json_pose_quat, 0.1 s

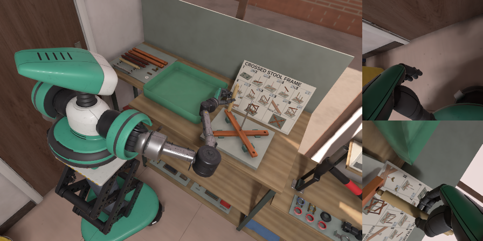R 622 -441 1022, 64 -76 -12, 77 64 -1, 15, tips 14 32 124, 23 62 125, 5 62 125, -10 43 56, -22 41 51. L -5 334 321, 5 -47 -88, 40 -80 45, 96, tips 15 12 123, 21 -106 124, 4 -106 125, -13 -107 122, -28 -104 102. Base. Camera -319 -593 1829, 60 29 -75, 49 -87 6
{"right": {"position": [0.622, -0.441, 1.022], "rotation": [0.598, 0.315, 0.680, -0.283], "gripper": 0.015, "thumb": [0.014, 0.032, 0.124], "index": [0.023, 0.062, 0.125], "middle": [0.005, 0.062, 0.125], "ring": [-0.010, 0.043, 0.056], "little": [-0.022, 0.041, 0.051]}, "left": {"position": [-0.005, 0.334, 0.321], "rotation": [0.241, 0.948, 0.205, -0.025], "gripper": 0.096, "thumb": [0.015, 0.012, 0.123], "index": [0.021, -0.106, 0.124], "middle": [0.004, -0.106, 0.125], "ring": [-0.013, -0.107, 0.122], "little": [-0.028, -0.104, 0.102]}, "base": [0.000, 0.000, 0.000]}

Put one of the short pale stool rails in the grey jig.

{"right": {"position": [0.622, -0.441, 1.020], "rotation": [0.594, 0.317, 0.682, -0.285], "gripper": 0.001, "thumb": [0.017, 0.065, 0.109], "index": [0.021, 0.044, 0.118], "middle": [0.005, 0.045, 0.117]}}
